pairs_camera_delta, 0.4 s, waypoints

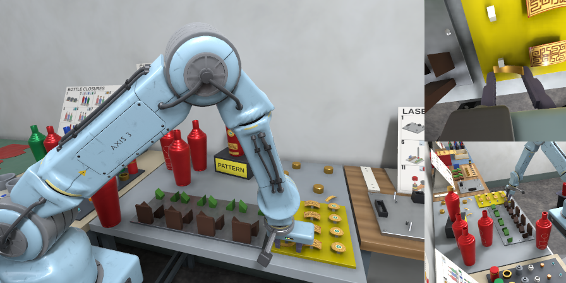R 175 264 657, 19 78 60, 93 5 -36, 40. Base. Camera 500, -8 -94 -34

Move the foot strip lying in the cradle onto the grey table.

position x=-1 y=-5 z=-4 rotation rx=+0.1 ry=-0.1 rz=+0.1 | base forward=+0 left=+0 turn_left=+0.0
